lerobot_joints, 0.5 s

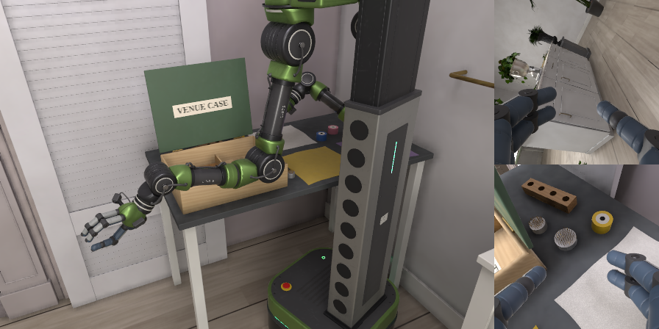R joints -12 -17 134 53 -91 66, 417 -22 129, 59 39 -71, 55 -84 -1, 66, tips 0 -42 145, 12 40 147, -12 41 146. L joints 79 8 98 6 -66 20, 192 843 106, 2 98 -22, 31 -21 -93, 44, tips 0 31 146, 12 -30 147, -12 -30 146. Torso joints 589. Base. Camera -662 1035 715, 67 -58 -46, -67 -74 -4
{"right_j1.pos": -11.8, "right_j2.pos": -16.6, "right_j3.pos": 134.3, "right_j4.pos": 53.2, "right_j5.pos": -90.9, "right_j6.pos": 66.1, "right_grip.pos": 52, "right_thumb_x.pos": 0.0, "right_thumb_y.pos": -42.1, "right_thumb_z.pos": 145.4, "right_index_x.pos": 11.5, "right_index_y.pos": 40.5, "right_index_z.pos": 146.7, "right_middle_x.pos": -11.5, "right_middle_y.pos": 40.7, "right_middle_z.pos": 146.4, "left_j1.pos": 78.6, "left_j2.pos": 7.5, "left_j3.pos": 98.1, "left_j4.pos": 5.8, "left_j5.pos": -65.6, "left_j6.pos": 19.5, "left_grip.pos": 35, "left_thumb_x.pos": 0.0, "left_thumb_y.pos": 31.0, "left_thumb_z.pos": 145.5, "left_index_x.pos": 11.5, "left_index_y.pos": -29.8, "left_index_z.pos": 146.5, "left_middle_x.pos": -11.5, "left_middle_y.pos": -29.8, "left_middle_z.pos": 146.5, "t1.pos": 589.1, "forward.pos": 0.0, "left.pos": 0.0, "turn_left.pos": 0.0}

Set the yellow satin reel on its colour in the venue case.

{"right_j1.pos": -11.2, "right_j2.pos": 3.7, "right_j3.pos": 111.6, "right_j4.pos": 48.2, "right_j5.pos": -96.0, "right_j6.pos": 73.4, "right_grip.pos": 52, "right_thumb_x.pos": 0.0, "right_thumb_y.pos": -41.7, "right_thumb_z.pos": 145.3, "right_index_x.pos": 11.5, "right_index_y.pos": 40.8, "right_index_z.pos": 146.7, "right_middle_x.pos": -11.5, "right_middle_y.pos": 41.0, "right_middle_z.pos": 146.4, "left_j1.pos": 78.6, "left_j2.pos": 7.5, "left_j3.pos": 98.1, "left_j4.pos": 5.8, "left_j5.pos": -65.6, "left_j6.pos": 19.6, "left_grip.pos": 35, "left_thumb_x.pos": 0.0, "left_thumb_y.pos": 30.9, "left_thumb_z.pos": 145.5, "left_index_x.pos": 11.5, "left_index_y.pos": -30.7, "left_index_z.pos": 146.9, "left_middle_x.pos": -11.5, "left_middle_y.pos": -30.7, "left_middle_z.pos": 146.9, "t1.pos": 589.1, "forward.pos": -0.1, "left.pos": 0.2, "turn_left.pos": 0.0}
